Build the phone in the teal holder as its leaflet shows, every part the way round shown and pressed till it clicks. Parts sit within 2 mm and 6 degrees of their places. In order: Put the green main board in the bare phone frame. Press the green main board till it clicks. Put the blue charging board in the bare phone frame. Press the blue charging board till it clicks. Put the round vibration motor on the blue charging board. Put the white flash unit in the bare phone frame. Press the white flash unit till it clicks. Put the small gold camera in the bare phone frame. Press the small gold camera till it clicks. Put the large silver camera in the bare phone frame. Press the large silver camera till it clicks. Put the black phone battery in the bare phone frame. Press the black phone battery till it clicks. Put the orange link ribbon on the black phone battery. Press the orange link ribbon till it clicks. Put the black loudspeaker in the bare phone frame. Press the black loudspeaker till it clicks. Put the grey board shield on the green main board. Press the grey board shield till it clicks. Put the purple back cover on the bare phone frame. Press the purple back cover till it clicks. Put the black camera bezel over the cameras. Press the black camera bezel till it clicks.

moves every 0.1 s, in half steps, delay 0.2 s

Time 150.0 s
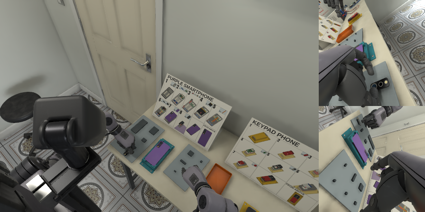C550 R540719329535582546429492569072t515487623i526605625m505544574r489540566l473538559e526728233 L456746376503600497414504550011t516473608i522438609m505456573r489460565l473462559e377727349

L500522500
L500526500
L500522500
L500512500
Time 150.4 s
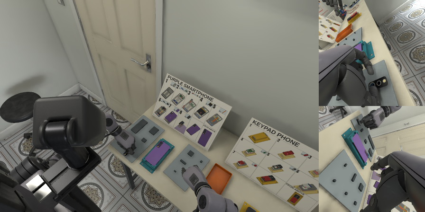C550 R540719329535582546429492569072t515487623i526605625m505544574r489540566l473538559e526728233 L456749376503600497414504550013t515473608i523434609m505456574r489460566l473462560e377728347

hold
hold
L500500500t500497500i500501500
Lt500494500i500505500
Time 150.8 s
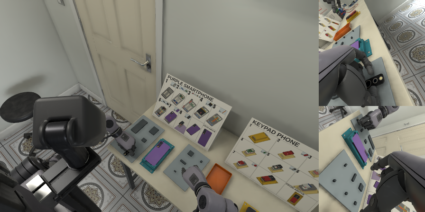C550 R540719329535582546429492569072t515487623i526605625m505544574r489540566l473538559e526728233 L456752376503600497414504551013t515473608i523434609m505456574r489460566l473462560e377729347

hold
Lt500497500i500505500
Lt500499500i500505500
Lt500502499i500501499l500500499
Lt501499498i500503498m500500497r500500497l500500498
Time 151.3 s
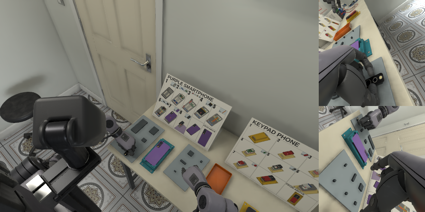C550 R540719329535582546429492569072t515487623i526605625m505544574r489540566l473538559e526728233 L456752376503600497414504551006t515468608i522438610m505456574r489460566l473462560e377729347

Ll500500497
Lt501496499i500504499m500500497r500500497
Lt500496499m500500497r500500497l500500498
Lm500500497r500500497l500500498
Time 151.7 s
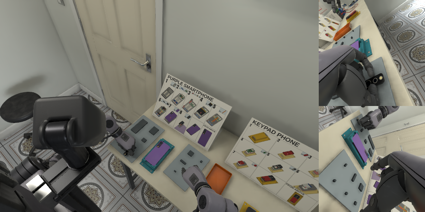C550 R540719329535582546429492569072t515487623i526605625m505544574r489540566l473538559e526728233 L456752376503600497414504550006t516469608i522440609m505456572r489460564l473462558e377729347

Lm500500497r500500497l500500498
Lm500500497r500500497l500500498
Lm500500497l500500498
L500496500
